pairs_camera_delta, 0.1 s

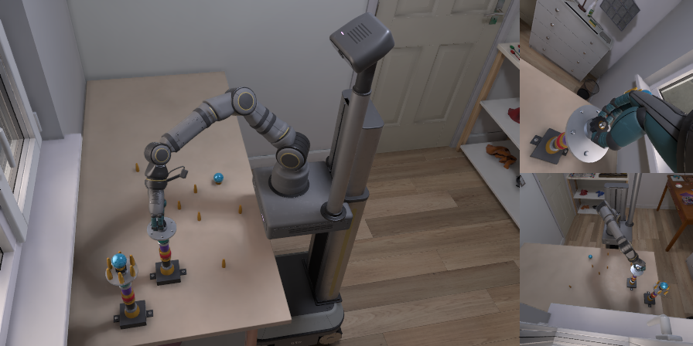R -302 152 1496, -5 70 71, -7 71 -71, 22, tips 13 20 104, 21 56 106, 5 55 105. Base. Camera 1453, 5 -71 -70

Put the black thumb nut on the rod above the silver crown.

position x=+1 y=+0 z=+1 rotation rx=-1.7 ry=+25.8 rz=+26.0 grip=-15 thumb thumb_x=+2 thumb_y=+16 thumb_z=-4 index index_x=-2 index_y=-10 index_z=-3 middle middle_x=+1 middle_y=-7 middle_z=-3 | base forward=+0 left=+0 turn_left=+0.0
